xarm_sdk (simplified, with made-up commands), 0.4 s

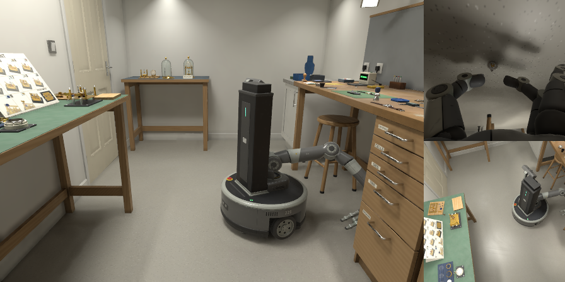R 532 -387 48, 2 34 -94, -97 25 7, 35, tips 0 -30 158, 30 122 159, 0 28 160, -30 125 157. Base. Camera -968 -1511 1130, 34 89 -30, 93 -36 0
arm.set_servo_cartesian([531.6, -386.7, 48.3, 175.9, 19.6, -105.7])
arm.set_gripper_position(198)
arm.move_thumb(0.0, -30.5, 157.8)
arm.move_index(30.3, 122.4, 159.1)
arm.move_middle(0.0, 28.2, 160.0)
arm.move_ring(-30.3, 124.6, 156.8)
base.move(0.0, 0.0, 0.0)

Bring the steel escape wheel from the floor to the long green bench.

arm.set_servo_cartesian([531.6, -386.8, 44.2, 176.1, 19.8, -106.1])
arm.set_gripper_position(196)
arm.move_thumb(0.0, -30.3, 157.7)
arm.move_index(30.3, 125.1, 156.5)
arm.move_middle(0.0, 28.1, 160.1)
arm.move_ring(-30.3, 124.3, 156.2)
base.move(0.1, 0.0, 0.0)
